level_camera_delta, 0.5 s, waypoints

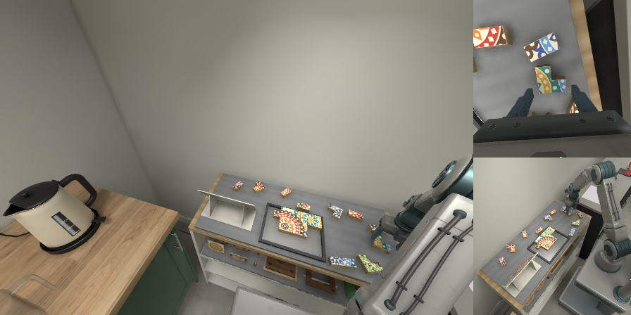R 594 687 326, 0 100 0, 85 0 -53, 71. Base. Camera 1555, 0 62 78, 100 0 0

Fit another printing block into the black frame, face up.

R500520500 B500500500
